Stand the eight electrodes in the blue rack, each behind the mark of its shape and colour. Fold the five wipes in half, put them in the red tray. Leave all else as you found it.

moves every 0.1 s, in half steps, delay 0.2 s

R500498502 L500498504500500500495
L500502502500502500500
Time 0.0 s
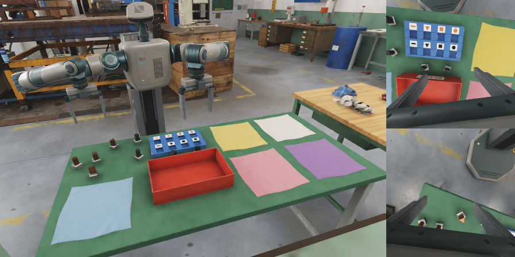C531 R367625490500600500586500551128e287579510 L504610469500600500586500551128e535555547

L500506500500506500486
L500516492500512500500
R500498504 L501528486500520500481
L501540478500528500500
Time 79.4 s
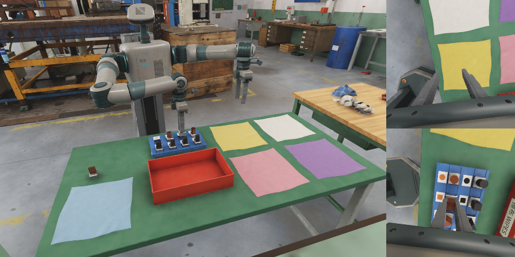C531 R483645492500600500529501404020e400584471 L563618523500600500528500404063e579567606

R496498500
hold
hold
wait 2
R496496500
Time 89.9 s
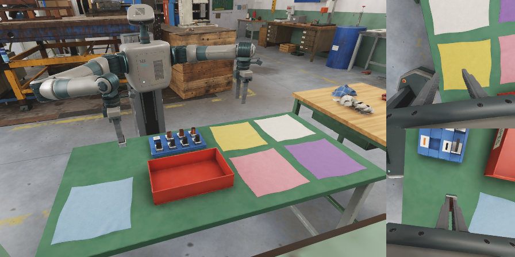C531 R419631451500600500534500406007e337577473 L563618523500600500528500404063e579568606

R596494599502504500500
R596494599502504498500e595498481
R594496599502504498500e597496482 Le500496498
R587508591500504498500e593500487
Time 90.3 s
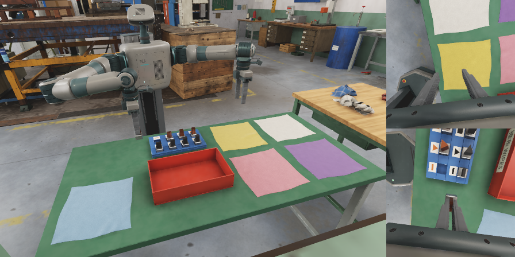C531 R434631466500600500531500405007e349577470 L563618523500600500528500404063e579568606

R577524582500504500500
R551546555
R528562532
R509566514
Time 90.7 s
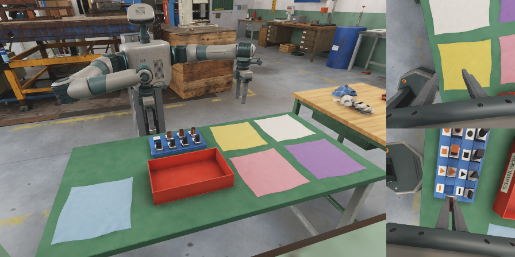C531 R448633480500600500529500404007e363577467 L563618524500600500528500404063e579567606

R500560506
R498544502
R498528502
R500514500
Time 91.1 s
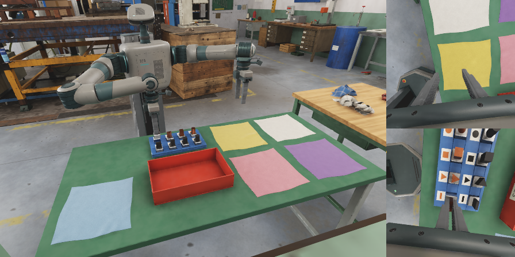C531 R450643483500600500529500404007e367583467 L563618523500600500528500404063e579567606

hold
hold
hold
hold
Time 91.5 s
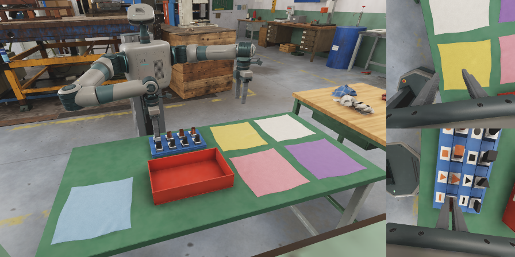C531 R451646483500600500529500404007e367585468 L563618523500600500528500404063e579567606

hold
hold
R496498500
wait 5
R498500502
R498502502
R498504502
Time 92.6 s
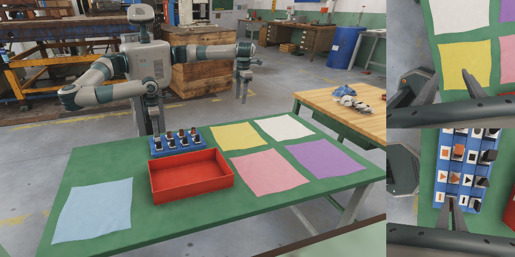C531 R450646483500600500529500404007e367585468 L563618523500600500528500404063e579567606

R498508500
R498510500
R498512500
R500512502
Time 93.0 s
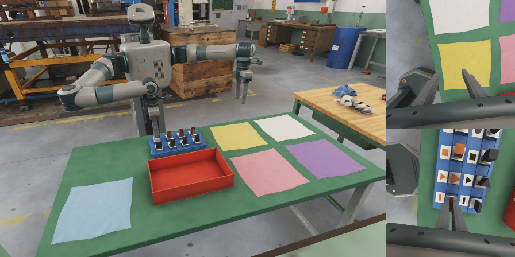C531 R450647483500600500529500404007e367586468 L563618523500600500528500404063e579567606

R500512502
R500514502
R498514502
R498514502
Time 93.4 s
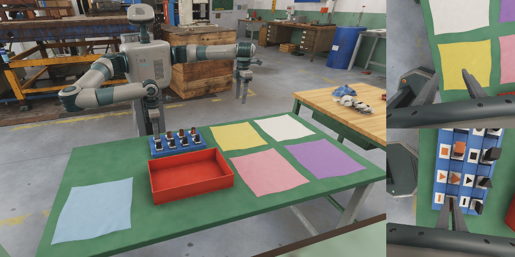C531 R450650483500600500529500404007e367587468 L563618523500600500528500404063e579567606

R498514502
R498514502
R498498500
hold
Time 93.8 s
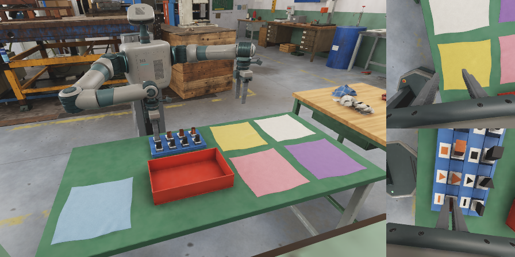C531 R450651483500600500529500404008e367588468 L563618524500600500528500404063e579567606

hold
hold
R498498502
hold
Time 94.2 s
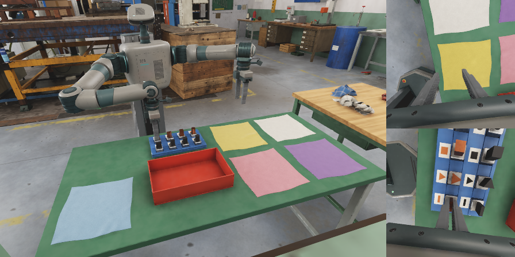C531 R450651482500600500529500404007e367588468 L563618523500600500528500404063e579567606

R498498502500500500528
hold
hold
R498490502
R498476502
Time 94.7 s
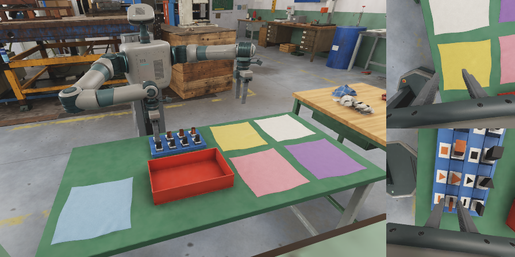C531 R450651483500600500529500404036e367588468 L563618523500600500528500404063e579567606

R500450502
R498424502500500500503
R496404498
R488392493500500500511
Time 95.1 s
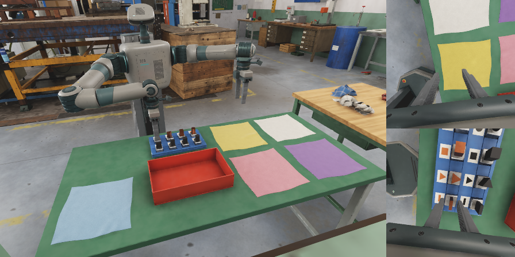C531 R450648483500600500529500404035e367587468 L563618523500600500528500404063e579567606

R477392481
R464396472500500500509
R454404467e462440504
R452412465500500500505e452432507
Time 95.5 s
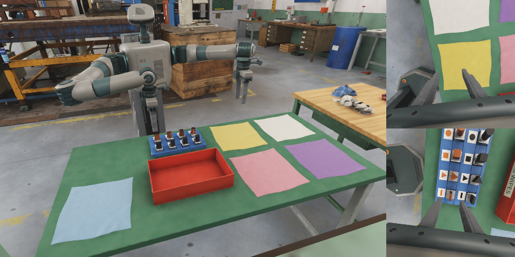C531 R449633481500600500529500404049e366578467 L563618524500600500528500404063e579567606

R456426468e458434508
R464438472
R473454480
R481468485
